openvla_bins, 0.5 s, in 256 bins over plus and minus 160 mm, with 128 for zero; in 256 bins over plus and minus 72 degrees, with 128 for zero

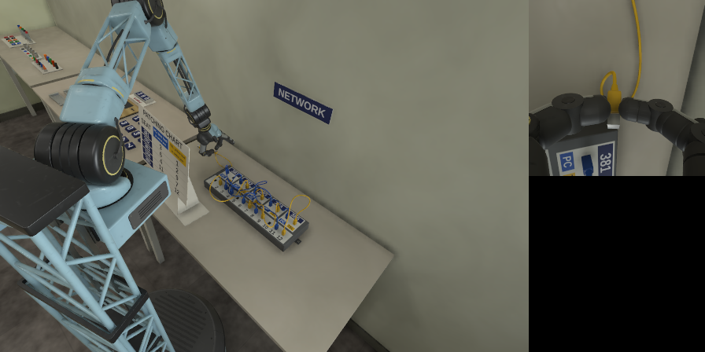R -253 -133 1493, 12 51 85, 68 -66 30, 6, tips 0 -18 159, 30 95 176, 0 12 161, -30 94 176. Base. Camera 1050, 6 -72 -69

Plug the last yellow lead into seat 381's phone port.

148 166 148 103 129 127 0 128 127 128 128 131 127 128 130 128 128 131 126 128 128 128
